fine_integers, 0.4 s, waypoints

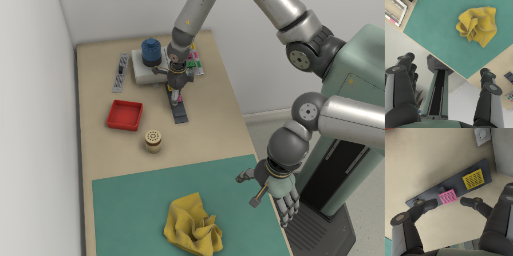R 239 -597 28, -1 -1 -100, -85 -52 1, 40, tips 0 -30 129, 23 102 129, 0 28 131, -23 102 129. L 479 -80 275, 0 0 -100, 0 -100 0, 126, tips 0 76 145, 23 -74 147, 0 -74 147, -23 -74 147. Base. Camera 909 22 1101, -45 -36 -81, -67 74 4
23852,-59705,2827,27281,-15310,-40,4026,0,-2973,12892,2303,10242,12940,0,2823,13073,-2303,10228,12911,47856,-7975,27458,-31399,6,36,12610,0,7573,14487,2303,-7403,14656,0,-7403,14656,-2303,-7403,14656,0,0,0

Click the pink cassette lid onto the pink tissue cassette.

23846,-59824,1856,27218,-15429,-56,3073,0,-2461,12892,2303,10190,12993,0,2313,13073,-2303,10163,12961,47870,-7972,27444,-31407,5,42,12610,0,7573,14487,2303,-7403,14656,0,-7403,14656,-2303,-7403,14656,0,1,-2
